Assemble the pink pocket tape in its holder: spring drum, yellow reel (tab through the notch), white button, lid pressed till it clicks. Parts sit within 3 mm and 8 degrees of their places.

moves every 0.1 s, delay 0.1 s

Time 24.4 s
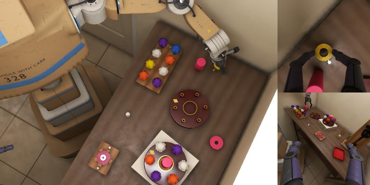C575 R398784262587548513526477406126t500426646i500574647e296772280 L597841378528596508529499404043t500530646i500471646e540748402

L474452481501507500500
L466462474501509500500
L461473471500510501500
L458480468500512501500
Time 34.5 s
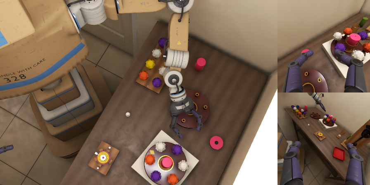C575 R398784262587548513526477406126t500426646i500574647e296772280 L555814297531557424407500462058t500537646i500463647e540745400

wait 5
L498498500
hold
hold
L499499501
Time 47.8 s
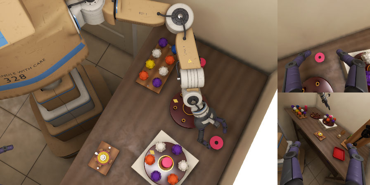C575 R398784262587548512526477406126t500426646i500574647e296772280 L583816291549568446426500433071t500544646i500456647e540745381

L514548503
L505545502
L500536501
L498524500
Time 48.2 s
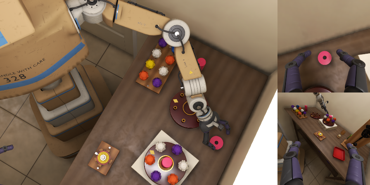C575 R398784262587548513526477406126t500426646i500574647e295772280 L589835292551569448428500430071t500544646i500456647e537755374

L498516501
L497509501500499500500
L498505501
hold
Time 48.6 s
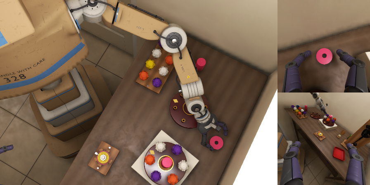C575 R398784262587548513526477406126t500426646i500574647e295772280 L589842292551569448429500430071t500544646i500456647e536760372

hold
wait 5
L499498500
hold
L499498501
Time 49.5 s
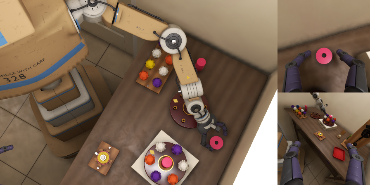C575 R398784262587548513526477406126t500426646i500574647e295772280 L589842292551569448429500430071t500544646i500456647e535761371

hold
hold
L499504501
L499510502
L499513502
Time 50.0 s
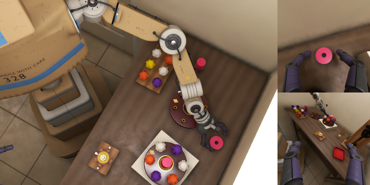C575 R398784262587548513526477406126t500426646i500574647e295772280 L589844292551569448429500430071t500544646i500456647e535762371

L498514502
L498511501
L499507501t500495500i500505500
L499503501
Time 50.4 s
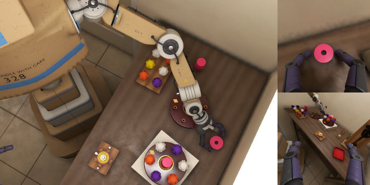C575 R398784262587548513526477406126t500426646i500574647e295772280 L589850292551569448429500430071t500544646i500456647e533766369

L499502501t500495500i500505500
Lt500495500i500505500
Lt500495500i500505500
Lt500495500i500505500
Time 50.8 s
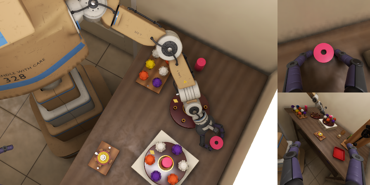C575 R398784262587548513526477406126t500426646i500574647e295772280 L589851292551569448429500430059t500537646i500462647e532767368

Lt500495500i500505500
Lt500499500i500501500
Lt500495499i500508499
Lt500490498i500516497
Lt500486497i500522495
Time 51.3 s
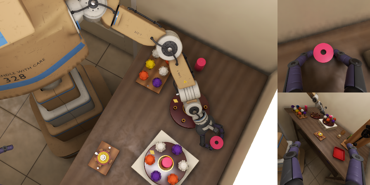C575 R398784262587548513526477406126t500426646i500574647e295772280 L589851292551569448429500430053t500534646i500465647e532767368

L499496501
L499488501t500485497i500521495
L499476501
L498462501
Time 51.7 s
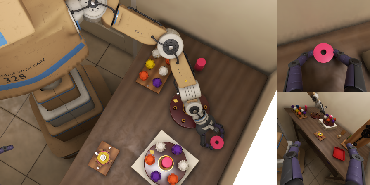C575 R398784262587548513526477406126t500426646i500574647e295772280 L589848292551569448429500430051t500533646i500466647e533766369

L498449501
L495443501500501500500
L491444500500502500500
L484446498500503500500
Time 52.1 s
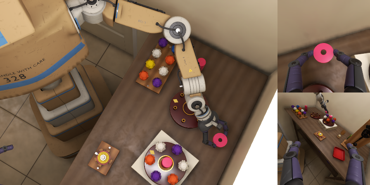C575 R398784262587548513526477406126t500426646i500574647e295772280 L587827292551568447428500430050t500533646i500466647e538754376

L475450497500504500500
L466457497500505500500
L459463496500507500500
L453471494500508500500
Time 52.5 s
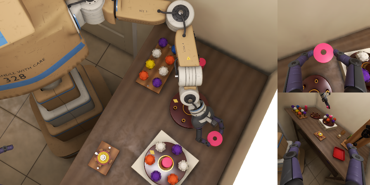C575 R398784262587548513526477406126t500426646i500574647e295772280 L576808290547568444424500435050t500533646i500466647e540744383

L449478493501509501500e499487495
L446484493501509501500e498488491
L445488494500509501500e498490489
L446491494500509500500
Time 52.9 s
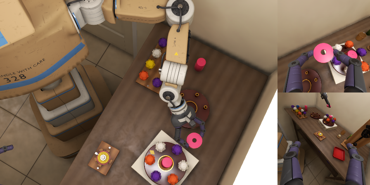C575 R398784262587548513526477406126t500426646i500574647e296772280 L554799288540568438416500446050t500533646i500466647e540738383

L446493494501509500500
L445495493501509501500
L445497493500510501500
L445499494500510500500
